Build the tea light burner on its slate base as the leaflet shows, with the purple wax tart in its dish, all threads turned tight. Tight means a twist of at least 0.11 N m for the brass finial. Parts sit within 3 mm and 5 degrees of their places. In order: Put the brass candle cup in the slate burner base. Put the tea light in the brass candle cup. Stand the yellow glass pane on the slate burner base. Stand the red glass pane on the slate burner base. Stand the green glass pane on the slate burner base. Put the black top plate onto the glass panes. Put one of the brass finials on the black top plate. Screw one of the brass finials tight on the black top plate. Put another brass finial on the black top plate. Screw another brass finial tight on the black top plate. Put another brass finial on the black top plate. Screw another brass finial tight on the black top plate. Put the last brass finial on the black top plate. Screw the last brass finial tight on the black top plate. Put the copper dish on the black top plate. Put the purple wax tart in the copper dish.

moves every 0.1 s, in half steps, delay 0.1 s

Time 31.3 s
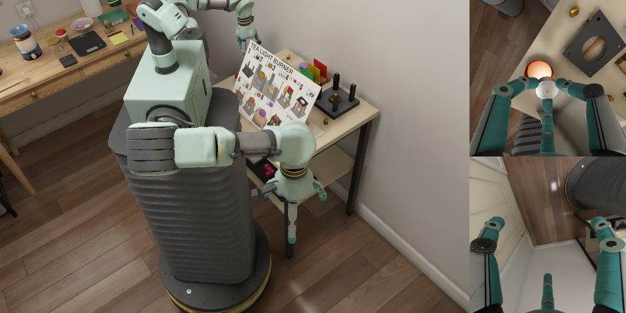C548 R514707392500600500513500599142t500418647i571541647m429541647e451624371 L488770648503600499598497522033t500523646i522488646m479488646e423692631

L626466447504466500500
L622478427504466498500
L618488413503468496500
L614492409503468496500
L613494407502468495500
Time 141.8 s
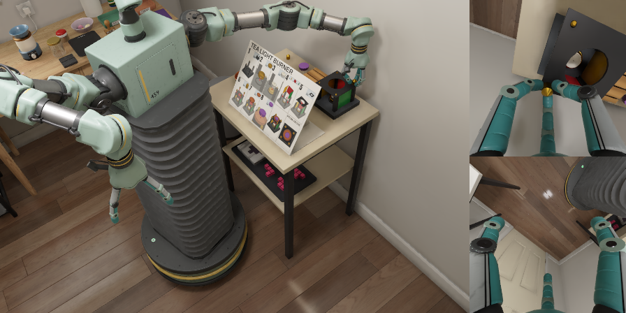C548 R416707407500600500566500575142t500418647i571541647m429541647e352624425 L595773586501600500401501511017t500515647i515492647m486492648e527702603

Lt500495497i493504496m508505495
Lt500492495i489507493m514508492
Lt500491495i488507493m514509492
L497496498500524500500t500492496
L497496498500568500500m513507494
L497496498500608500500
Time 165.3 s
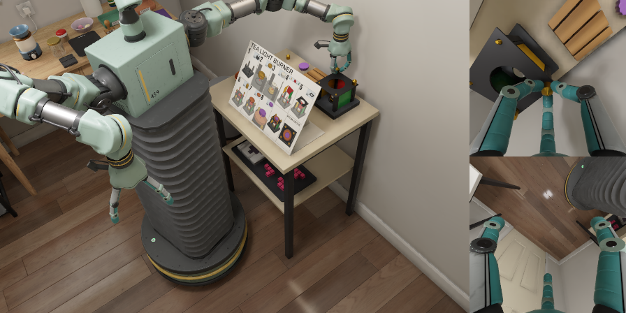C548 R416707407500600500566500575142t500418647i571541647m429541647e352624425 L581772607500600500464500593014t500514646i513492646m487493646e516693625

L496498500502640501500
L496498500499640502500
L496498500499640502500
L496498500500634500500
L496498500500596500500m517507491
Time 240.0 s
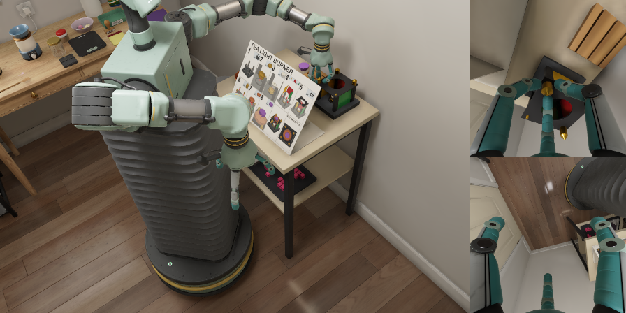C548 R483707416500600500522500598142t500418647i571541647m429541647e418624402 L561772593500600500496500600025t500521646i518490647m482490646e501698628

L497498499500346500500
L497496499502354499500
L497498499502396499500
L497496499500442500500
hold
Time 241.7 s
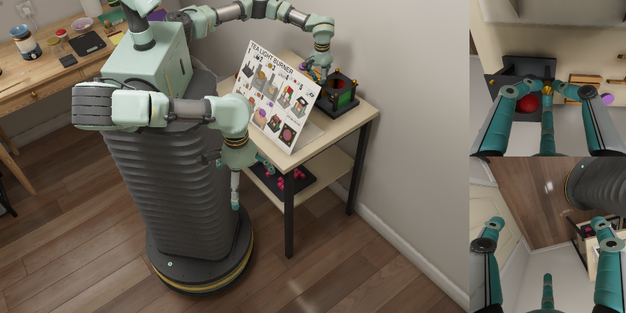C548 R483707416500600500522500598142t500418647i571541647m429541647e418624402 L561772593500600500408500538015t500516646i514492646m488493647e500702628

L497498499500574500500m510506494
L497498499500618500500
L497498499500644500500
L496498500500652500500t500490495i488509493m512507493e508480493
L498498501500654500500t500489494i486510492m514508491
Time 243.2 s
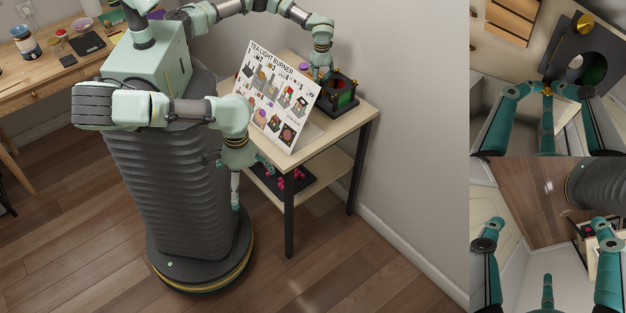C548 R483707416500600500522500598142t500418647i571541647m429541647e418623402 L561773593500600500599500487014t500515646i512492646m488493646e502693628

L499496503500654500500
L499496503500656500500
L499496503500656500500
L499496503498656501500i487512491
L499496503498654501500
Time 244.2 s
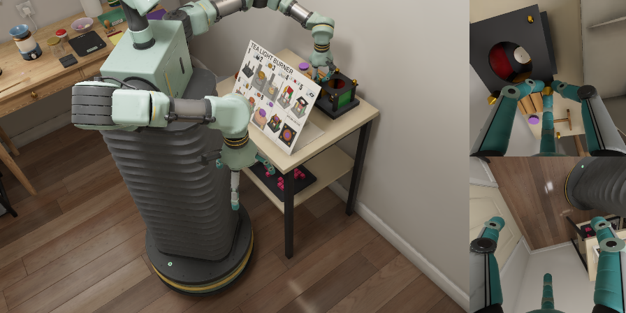C548 R483707416500600500522500598142t500418647i571541647m429541647e418623402 L561773593500600500430500429014t500515646i513493646m488493646e503689626

hold
L497496499
hold
hold
L497496499500498500500t500490495i489508494m512506493
Lt500497498i496503498m504502498
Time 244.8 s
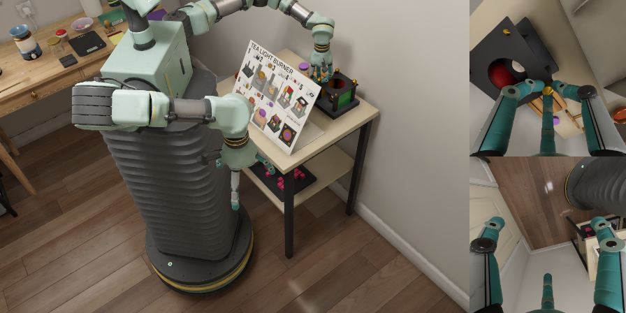C548 R483707416500600500522500598142t500418647i571541647m429541647e418624402 L561773593500600500414500448014t500515646i513493646m488493646e504687626

L497496499500496500500t500501500i501500500m499500500
L497496499500488500500t500502500i502499500m498499500
L497498499500448500500t500503500i503499500m497498500
L497498499500402500500i502499500
L498498501500366500500
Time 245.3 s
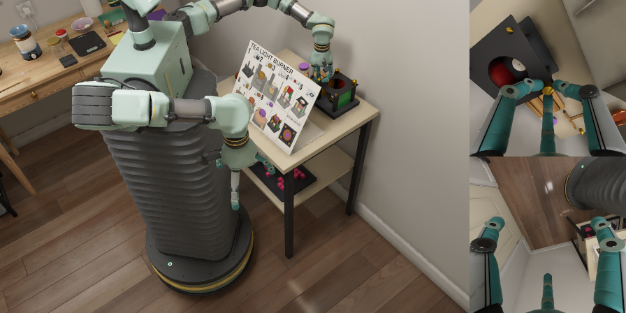C548 R483707416500600500522500598142t500418647i571541647m429541647e418624402 L561772593500600500417500445018t500518646i515492646m486492646e504687626

L498498501500352500500t500501500i501499500m498499500
L498498501502346499500i501499500m498499500
L497498499502346499500i501499500
L496498500502346499500
L496496500500346500500
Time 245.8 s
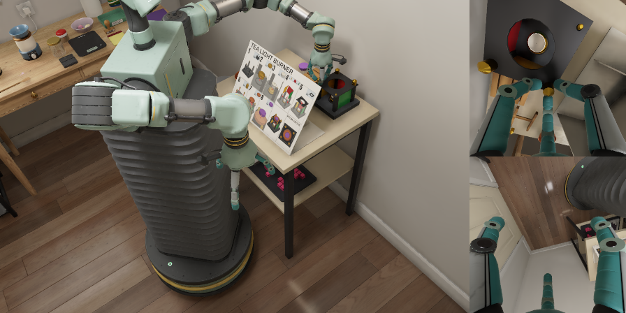C548 R483707416500600500522500598142t500418647i571541647m429541647e418624402 L561773593500600500497500400024t500520646i517490646m483490646e503690626

L497496499500346500500t500501500
L497496499500344500500
L497498499500344500500
L498498501502346499500
L497498499502346499500
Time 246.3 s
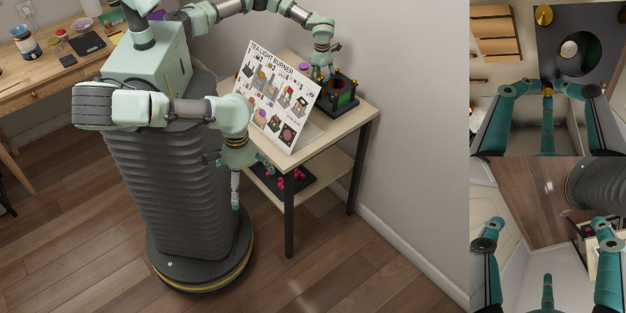C548 R483707416500600500522500598142t500418647i571541647m429541647e418624402 L561772593500600500593500463025t500521646i517490647m482490646e502693627

L497496499502346499500e501510497
L497496499500346500500
L497498499500346500500
L497498499500346500500
L497498499500344500500
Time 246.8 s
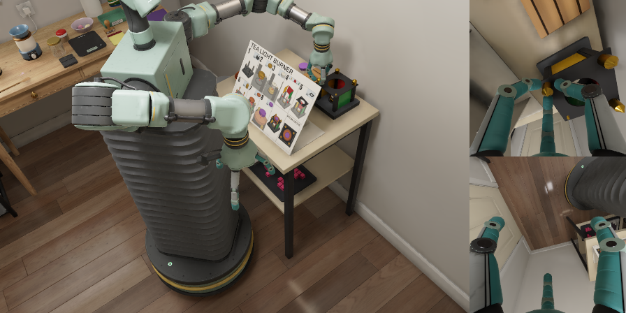C548 R483707416500600500522500598142t500418647i571541647m429541647e418624402 L561773593500600500575500566025t500521646i517490647m482490646e502695628

L498498501502344499500
L498496501502346499500
L497496499500346500500
L497496499500346500500
L497498499500346500500
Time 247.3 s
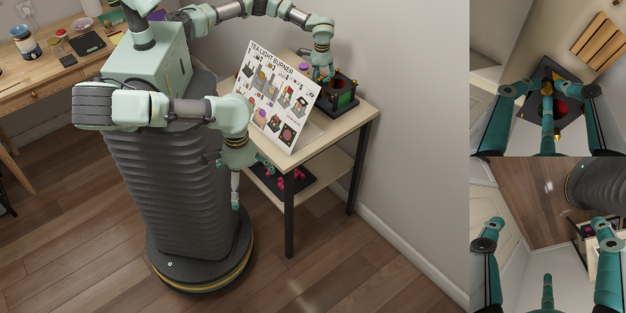C548 R483707416500600500522500598142t500418647i571541647m429541647e418624402 L561772593500600500474500596025t500521646i517490647m482490646e501699628

L497498499500354500500e500512496
L497498499502394499500
hold
L497498499500478500500
hold
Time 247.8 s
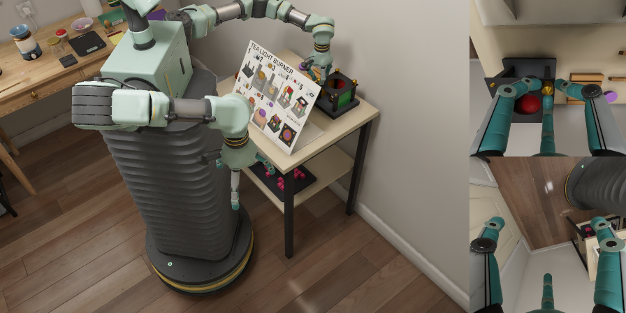C548 R483707416500600500522500598142t500418647i571541647m429541647e418624402 L561772593500600500410500543025t500521646i517490647m482490646e501701628

hold
hold
Lt500496500i496502500m504502500
hold
Lt500496500i496502500
Lt500496500i496503500m504502500
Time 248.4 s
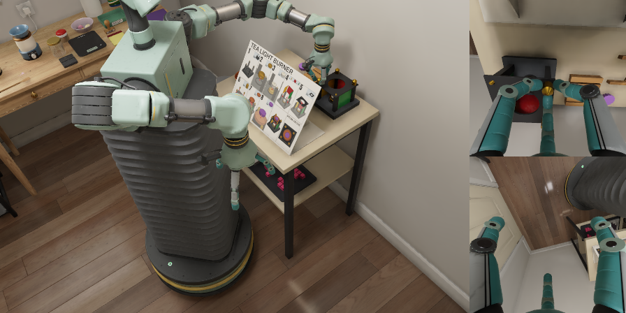C548 R483707416500600500522500598142t500418647i571541647m429541647e418624402 L561773593500600500408500538021t500519646i516491647m484491646e501701628

Lt500496500i500501500m504502500
Lt500499500i498501499m501500500
Lt500495497i492505495m506504496
Lt500491495i486508492m511507493
L498498501500528500500
L498496501500574500500i488507494
L498496501500618500500
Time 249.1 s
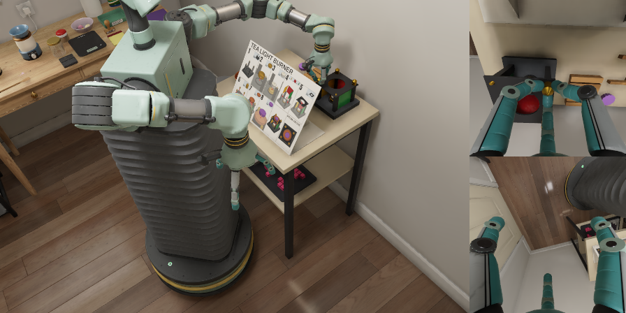C548 R483707416500600500522500598142t500418647i571541647m429541647e418624402 L561773593499600500409499541014t500515646i513492646m488493646e501701628

L497496502499642498500
L498496501499652498500t500491496i488508493m511506494
L497496502500654500500t500490495i486509492m513507493
L498496501500656500500t500489495i485510491m514508492
L498496501500656500500t500488494i484511490m515509491
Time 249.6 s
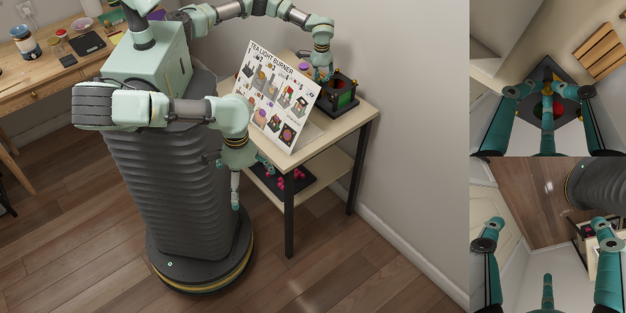C548 R483707416500600500522500598142t500418647i571541647m429541647e418624402 L561773593500600500469500595014t500515646i513492646m488493646e501698628

L498496501500656500500
L498496501500654500500
L498496501500654500500
L498496501500656500500
L498496501500656500500
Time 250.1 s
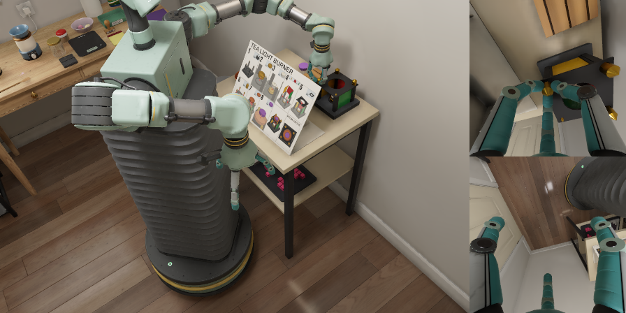C548 R483707416500600500522500598142t500418647i571541647m429541647e418624402 L561773593500600500579500561014t500515646i513492646m488493646e502695628

L498496501499656498500
L498496501499656498500
L499496503500656500500
L499496503500654500500
L498496501500654500500
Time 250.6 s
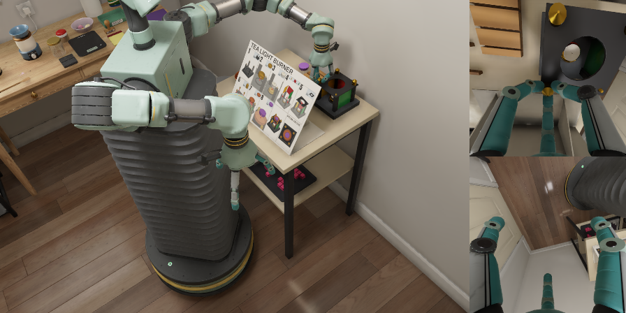C548 R483707416500600500522500598142t500418647i571541647m429541647e418624402 L561773593500600500590500455014t500515646i512492646m487493646e502693627

L498496501500654500500i486511491m516508491
L498496501500656500500e506484491
L498496501500656500500
L498496501500656500500
L498496501500656500500
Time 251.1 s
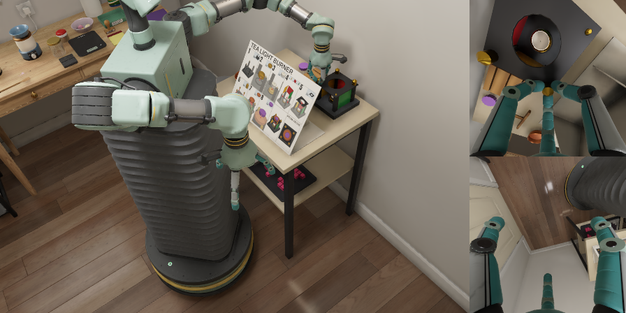C548 R483708416500600500522500598142t500418647i571541647m429541647e418624402 L561773593500600500511500401014t500515646i512492646m487493646e503690627

L498496501500656500500
L498496501498628501500
L498496501500580500500
L498496501500538500500
L497496499500512500500t500489495i487509492m514506492
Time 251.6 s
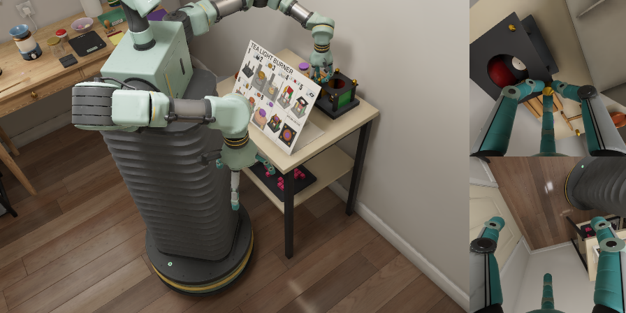C548 R483707416500600500522500598142t500418647i571541647m429541647e418624402 L561773593500600500417500444014t500515646i513493646m488493646e503688626

Lt500490495i489508493m512505493
Lt500492496i490508494m511504494
Lt500494497i492506496m508503496
L497496499500498500500t500498499i497502499m503501499
Lt500501500i500499500m499500500
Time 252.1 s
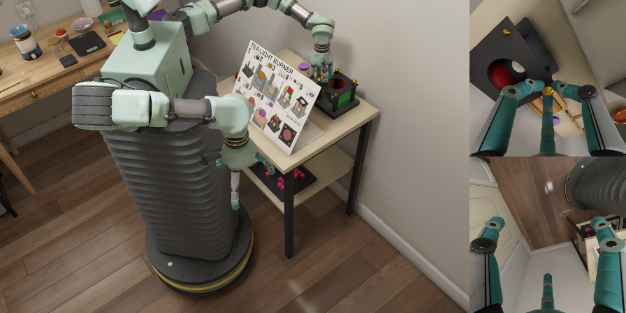C548 R483707416500600500522500598142t500418647i571541647m429541647e418624402 L561773593500600500414500448014t500516646i513493646m488493646e504688626

L497496499500496500500t500502500i501499500m498499500
L497496499500488500500t500503500i503499500m497499500
L497496499500448500500m498499500
L498498501500402500500i503499500m498499500
L498498501500366500500i502498500m498499500
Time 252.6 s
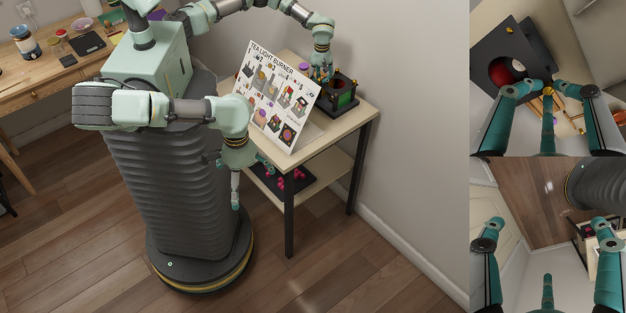C548 R483707416500600500522500598142t500418647i571541647m429541647e418624402 L561773593500600500417500444020t500519646i515491647m485492646e504688626

L497498502502352499500t500501500m498499500
L496496500502348499500
L497496499500346500500m499499500
L497498499500346500500e501510497
L498498501500344500500
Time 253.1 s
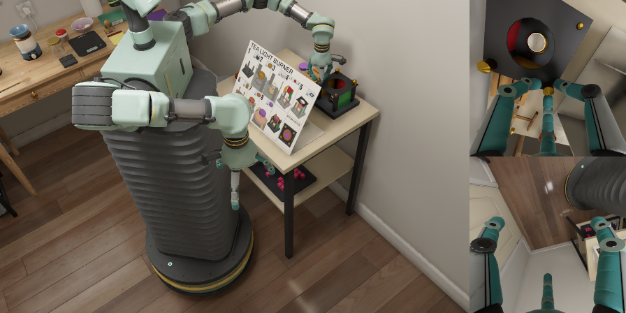C548 R483707416500600500522500598142t500418647i571541647m429541647e418624402 L561773593500600500497500400025t500520646i518490647m483490646e503690627

L498496501502346499500
L497498499502346499500
L497498499500346500500
L497496499500346500500
L497496499500344500500
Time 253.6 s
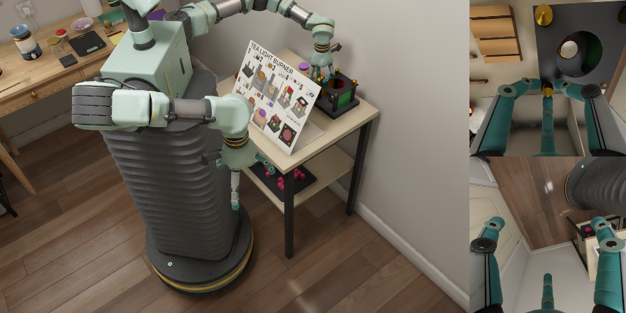C548 R483707416500600500522500598142t500418647i571541647m429541647e418624402 L561773593500600500593500462025t500521646i518490647m482490646e502692627

L497496499502344499500
L497498499502346499500
L497498499500346500500
L497498499500346500500e501512495
L498498501500346500500
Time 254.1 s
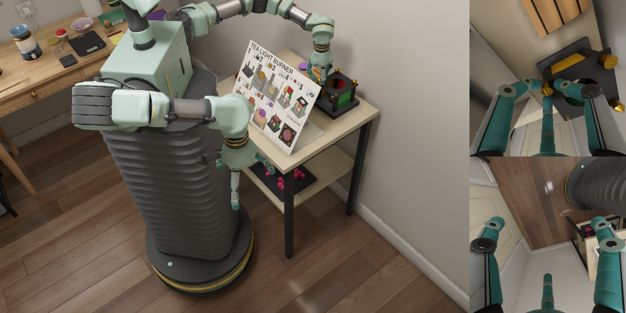C548 R483707416500600500522500598142t500418647i571541647m429541647e418624402 L561773593500600500575500566025t500521646i518490647m482490646e502696628

L497496499502346499500
L497498499502346499500
L497498499500344500500
L497496499500344500500
L498496501500346500500
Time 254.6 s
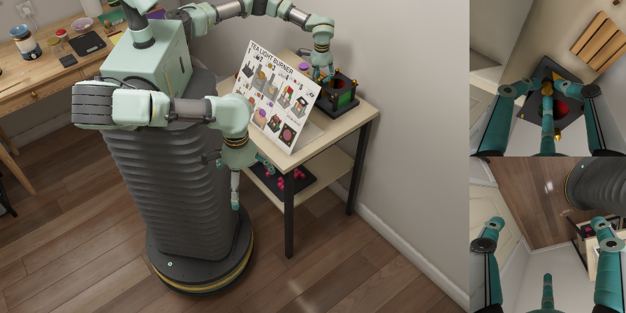C548 R483707416500600500522500598142t500418647i571541647m429541647e418623402 L561773593500600500474500597025t500521646i518490647m482490646e501698628

L497496499500354500500
L497498499502396499500
L497498499502442499500
hold
L498496501499494498500
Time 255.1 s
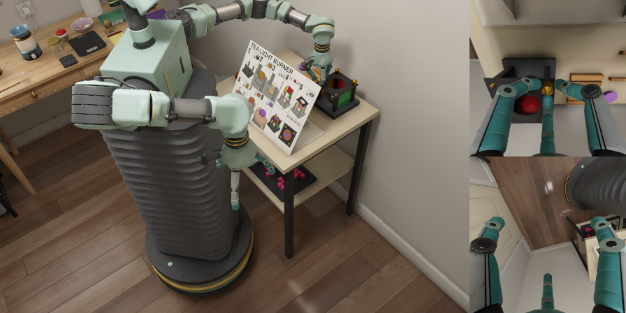C548 R483707416500600500522500598142t500418647i571541647m429541647e418623402 L561773593500600501409499541025t500521646i518490647m482490646e500702628

hold
hold
L497498499
Lt500495500i495503500m504502500
hold
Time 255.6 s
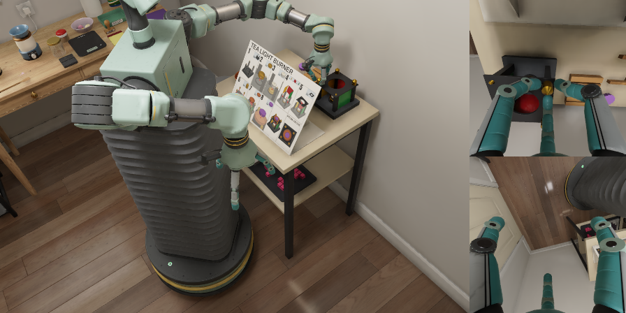C548 R483707416500600500522500598142t500418647i571541647m429541647e418623402 L561773593500600500408500538025t500520646i518490647m482490646e500702628

Lt500495500i495503499m504502500
Li499501499m504502500
Lt500501500m504502500
Lt500499499i498501499m501500499
Lt500493497i492505496m506504496
Lt500489496i487508494m510506494
L497496499500526500500t500490496i487508494
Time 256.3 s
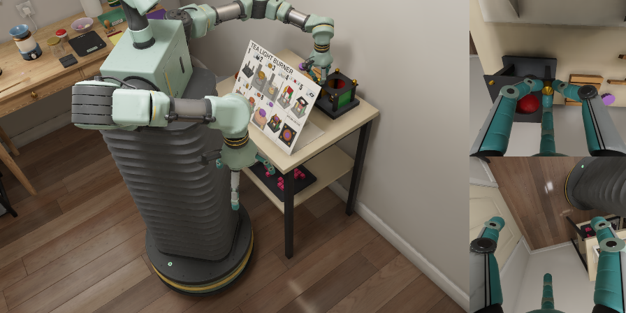C548 R483707416500600500522500598142t500418647i571541647m429541647e418623402 L561773593500600500408500538016t500516646i514492647m487492646e500702628

L497496499500574500500i488507494
L498496501500618500500m510506495
L498496501500644500500i489508493
L498496501500652500500t500489495i488509492m512507493
L498496501500654500500t500488494i486510491m514508492
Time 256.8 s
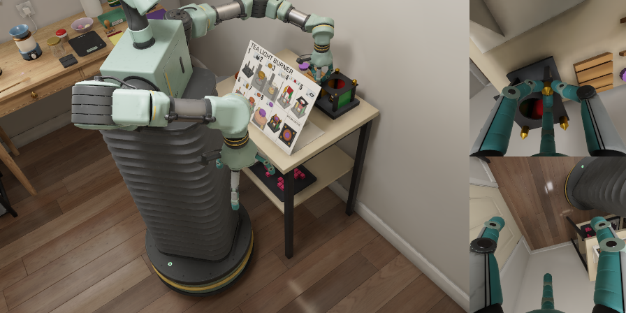C548 R483707416500600500522500598142t500418647i571541647m429541647e418623402 L561773593500600500440500580014t500515646i513492647m487493646e501700628

L498496501500654500500t500487493i485511490m515508491e510476494
L498496501500656500500
L498496501500656500500t500488494
L498496501500656500500
L498496501500654500500
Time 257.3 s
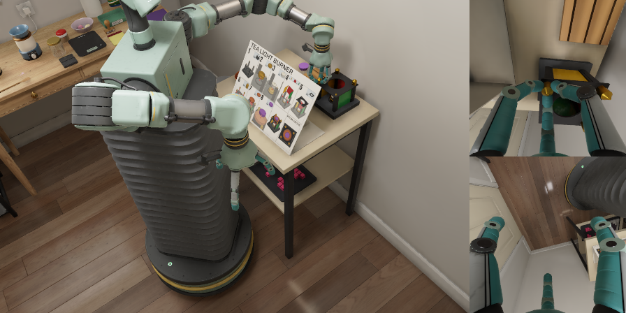C548 R483708416500600500522500598142t500418647i571541647m429541647e418624402 L561773593500600500535500594013t500514646i513491646m488492646e502696628

L497496502500654500500
L497496502500656500500
L497496502500656500500
L498496501500656500500
L498496501500654500500
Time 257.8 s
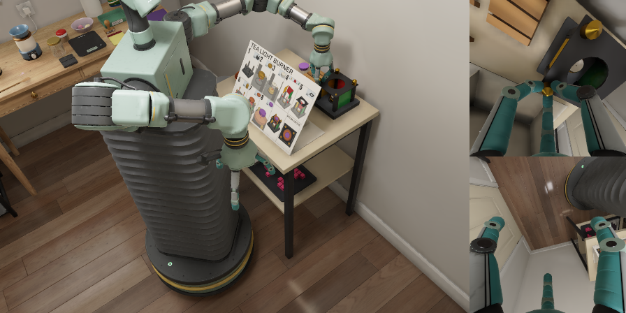C548 R483707416500600500522500598142t500418647i571541647m429541647e418624402 L561773593500600500600500499013t500514646i512491646m487493646e502693627

L498496501500654500500i486512491m516508491
L499496503500656500500
L499496503500656500500
L499496503498656501500
L499496503498654501500
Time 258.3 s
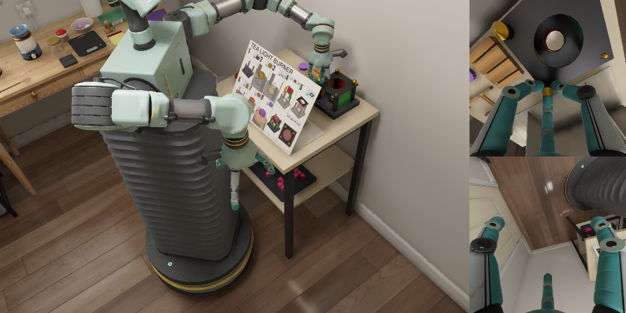C548 R483707416500600500522500598142t500418647i571541647m429541647e418624402 L561773593500600500543501410013t500515646i512492646m488493646e503691627

L498496501500654500500
L498496501499656498500
L498496501500656500500
L498496501500630500500
L498496501500582500500
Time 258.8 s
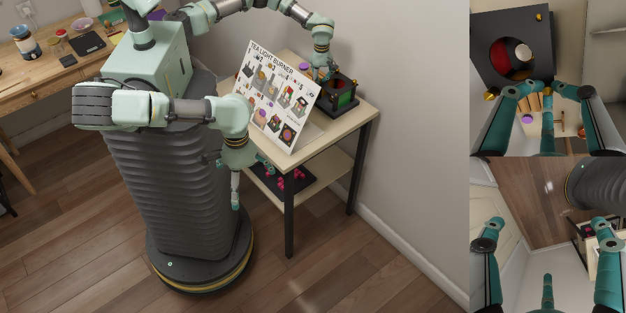C548 R483707416500600500522500598142t500418647i571541647m429541647e418624402 L561773593500600500438500422013t500515646i513492646m488493646e503689626

hold
hold
hold
hold
L497496499500498500500t500490495i489509493m511506494
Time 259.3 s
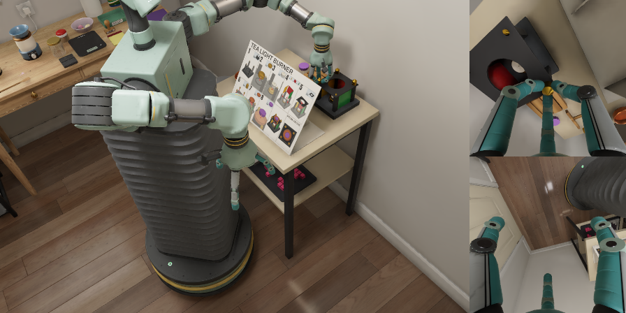C548 R483707416500600500522500598142t500418647i571541647m429541647e418624402 L561773593500600500414500449013t500515646i513493646m488493646e503688626

L497496499500496500500t500497498i496503498m504502498
Lt500501500i501500500m499500500
L497496499500488500500t500502500i502499500m498499500
L497496499500448500500t500503500i503498500m497498500
L497496499500402500500t500503500e504502495
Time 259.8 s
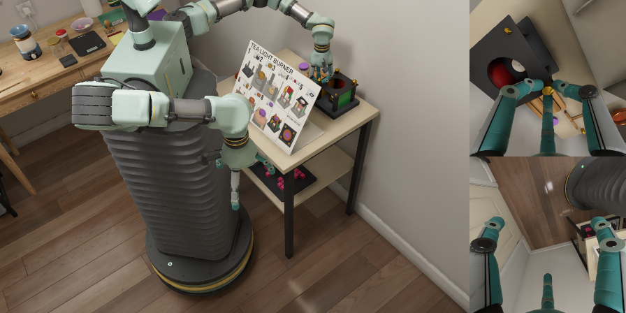C548 R483707416500600500522500598142t500418647i571541647m429541647e418624402 L561773593500600500417500444018t500518647i515492647m486492646e503688626

L497498499500366500500t500502500
L498498501500352500500i501499500m498499500
L497496499500348500500i501499500
L498496501502346499500
L497496499502346499500m499499501
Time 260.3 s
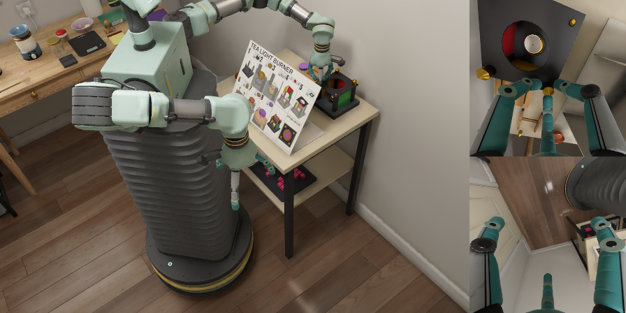C548 R483707416500600500522500598142t500418647i571541647m429541647e418624402 L561773593500600500486500401024t500520647i517490647m483490646e503689626

L497498499500346500500
L496498500500344500500
L497498502500344500500
L498496501500344500500
L497498499500346500500
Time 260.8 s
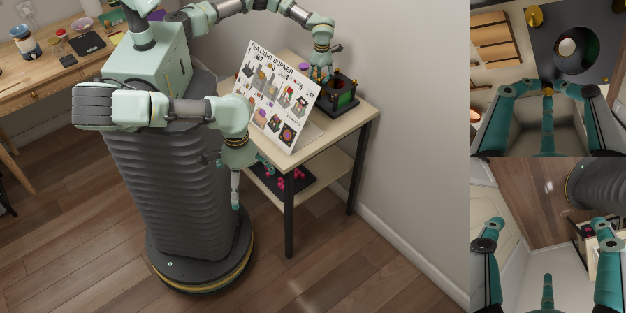C548 R483707416500600500522500598142t500418647i571541647m429541647e418624402 L561773593499600500588500453025t500520647i518490647m482489647e503692627

L497496499502346499500
L497498499502346499500
L497496499502346499500
L497498499500346500500e501514495
L497498499500346500500
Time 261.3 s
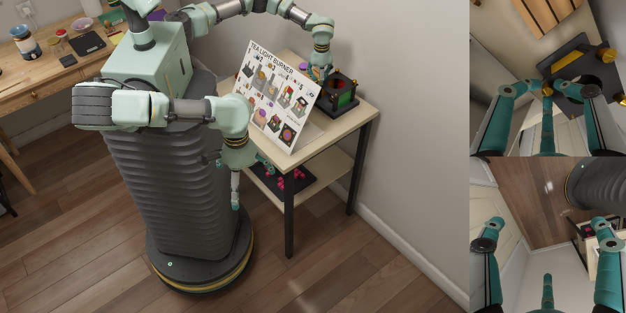C548 R483707416500600500522500598142t500418647i571541647m429541647e418624402 L561773593500600500587500549025t500520647i518490647m482489647e502695628

L498498501500346500500
L497498499500346500500
L497498499500346500500
L497496499500344500500
L497498499502344499500
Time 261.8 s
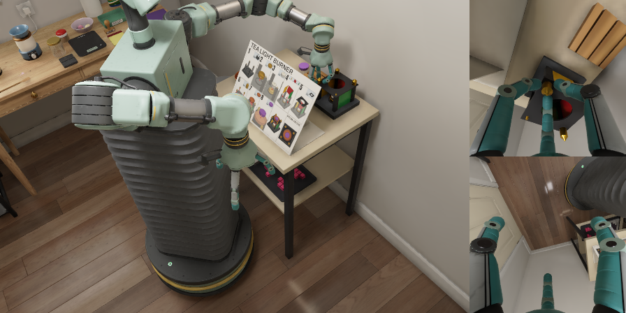C548 R483708416500600500522500598142t500418647i571541647m429541647e418623402 L561773593500600500496500600025t500520647i518490647m482489647e501698628

L497496499502344499500
L497496499500354500500e503514493
L497496499500396500500
L498498501500442500500
hold
